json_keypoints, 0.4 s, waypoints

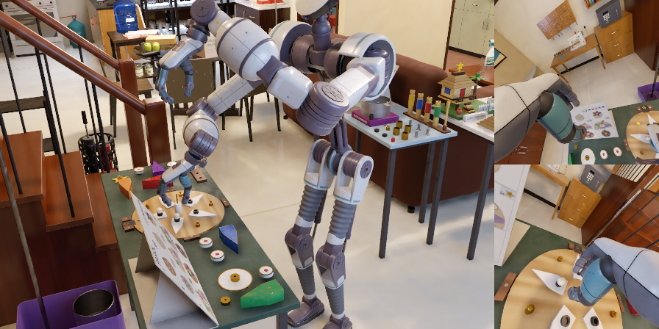R 632 -183 893, 1 0 -100, 81 -58 1, 37, tips 22 29 153, 30 86 154, 6 88 155. L 694 7 1371, -1 0 -100, -100 0 1, 50, tips 22 -23 153, 30 -93 155, 6 -93 154. Camera 1435 1263 1819, -56 -70 -43, -77 64 -3
{"right": {"points": [630.4, -183.7, 1012.5, 608.5, -166.8, 892.3, 655.0, -199.9, 892.8], "thumb": [21.8, 29.5, 152.8], "index": [29.7, 86.1, 154.1], "middle": [5.9, 87.8, 154.6]}, "left": {"points": [695.0, 7.7, 1490.6, 659.1, 7.3, 1370.8, 729.2, 7.3, 1370.4], "thumb": [21.6, -22.8, 153.0], "index": [29.6, -93.2, 154.7], "middle": [6.1, -93.3, 154.3]}}

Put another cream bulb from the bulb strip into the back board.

{"right": {"points": [563.9, -259.7, 1022.2, 535.3, -255.0, 902.1, 593.5, -261.7, 902.3], "thumb": [21.9, 28.5, 153.6], "index": [29.4, 87.1, 154.6], "middle": [5.3, 87.8, 154.9]}, "left": {"points": [694.5, 7.2, 1490.7, 658.4, 6.9, 1370.9, 729.1, 6.9, 1370.5], "thumb": [21.6, -22.3, 153.6], "index": [29.6, -94.1, 154.8], "middle": [6.0, -93.2, 154.9]}}
